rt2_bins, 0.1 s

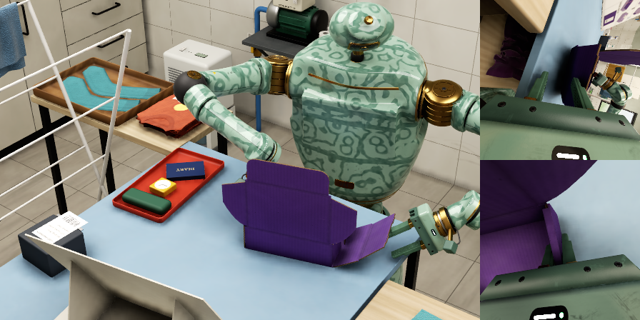R 562 -124 20, 39 1 -92, 5 -100 1, 9. L 516 221 45, 31 -81 -50, 2 -52 85, 45. Base. Camera 1925 470 1186, -77 -35 -54, -40 92 -2

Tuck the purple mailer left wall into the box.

0 128 128 128 128 128 128 237 128 120 136 128 128 128 150 128 128 128
